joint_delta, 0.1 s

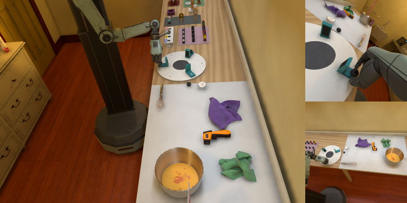R joints -96 8 86 -36 -104 102, 160 430 35, 0 0 -100, 98 -21 0, 21, tips 19 28 149, 20 84 150, 8 52 89, -14 49 79. Torso joints 834. Base. Camera 1621 335 1074, -72 -1 -70, 12 98 -14

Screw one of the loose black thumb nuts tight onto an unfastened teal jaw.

R498478528493536441499t500500500i500499500m500500501r500500499
